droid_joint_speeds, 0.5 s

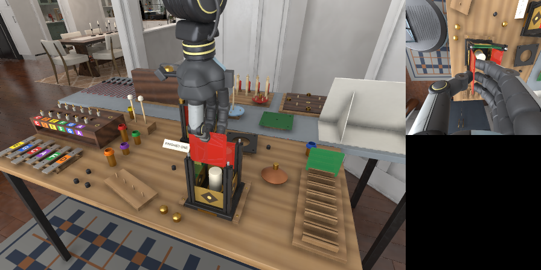R joints 9 9 -21 121 8 45 -29, 526 -242 277, 11 -1 -99, 99 -12 11, 0, tips 0 -11 175, 30 9 178, 0 9 177, -30 9 177. Torso joints 481. Base. Camera 99 -362 541, 81 25 -53, 27 -96 -4

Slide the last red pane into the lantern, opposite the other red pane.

[0.06, 0.22, 0.06, 0.15, 0.15, -0.35, -0.14, 1.00, 0.000, -0.024, 0.018, 0.000, 0.010, 0.007, 0.000, 0.012, 0.007, 0.000, 0.010, 0.005, 0.000, 0.000, 0.000, 0.000]
